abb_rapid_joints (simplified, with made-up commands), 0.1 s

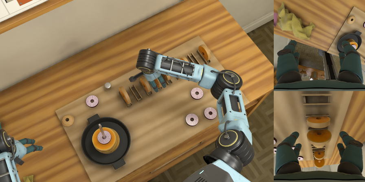R joints 47 55 -42 95 55 -106 47, 493 -382 108, 1 -22 -97, 93 -36 9, 104, tips 19 -60 131, 19 60 131, -19 60 131, -19 -61 131. L joints 108 25 -98 54 -76 99 -61, 596 203 293, 0 0 -100, 0 -100 0, 112, tips 19 66 131, 19 -66 131, -19 -66 131, -19 66 131. Torso joints 733. Base. Camera 145 127 1408, 25 -29 -92, -78 -62 -2
T_ROB_R: MoveAbsJ [46.6,54.9,-42.5,95.0,55.0,-106.3,46.7], v10, fine, tool0;
T_ROB_R: g_MoveTo 103.8;
T_ROB_R: Set_thumb [18.6,-59.9,131.1];
T_ROB_R: Set_index [18.6,60.0,131.4];
T_ROB_R: Set_middle [-18.6,60.0,131.0];
T_ROB_R: Set_ring [-18.6,-60.6,131.0];
T_ROB_L: MoveAbsJ [108.2,24.7,-98.0,53.9,-76.5,99.5,-60.7], v10, fine, tool0;
T_ROB_L: g_MoveTo 111.7;
T_ROB_L: Set_thumb [18.6,66.1,131.0];
T_ROB_L: Set_index [18.6,-66.1,131.0];
T_ROB_L: Set_middle [-18.6,-66.1,131.0];
T_ROB_L: Set_ring [-18.6,66.1,131.0];
Set_torso [732.9];
Set_base [0.0,0.0,0.0];

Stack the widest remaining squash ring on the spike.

T_ROB_R: MoveAbsJ [43.6,54.0,-43.8,92.6,52.8,-101.5,46.4], v150, fine, tool0;
T_ROB_R: g_MoveTo 104.0;
T_ROB_R: Set_thumb [18.6,-60.5,131.1];
T_ROB_R: Set_index [18.6,60.6,131.2];
T_ROB_R: Set_middle [-18.6,60.5,131.2];
T_ROB_R: Set_ring [-18.6,-60.7,131.1];
